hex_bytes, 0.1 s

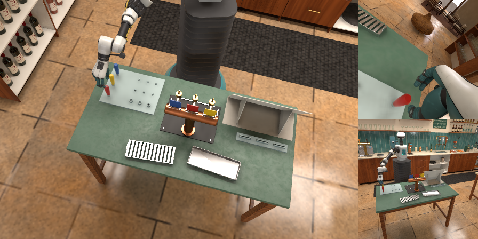R -333 1404 939, -1 100 -1, -33 -2 -94, 40, tips 15 20 124, 23 75 125, 6 74 125, -10 40 66, -22 39 60. Base. Camera 1552, 5 89 45, 100 -6 0

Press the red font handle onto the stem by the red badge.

80380386A800800800B1080181A7F57F97E97FF8007EA7F97FA7FF7F4800800800800800800
